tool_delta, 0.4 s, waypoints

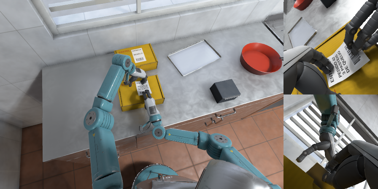R 26 773 392, -25 38 89, -10 -93 36, 0, tips 16 40 123, 21 51 125, 5 51 124. L -19 779 460, -18 98 -7, -91 -20 -38, 60, tips 15 -8 125, 21 -83 125, 4 -83 125. Base. Camera 1777, 1 89 45, 100 -1 0

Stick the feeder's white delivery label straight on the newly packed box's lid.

R500502503503500500500t500509497i499494497m500495497 L518507495499500500503i500497501m500497501
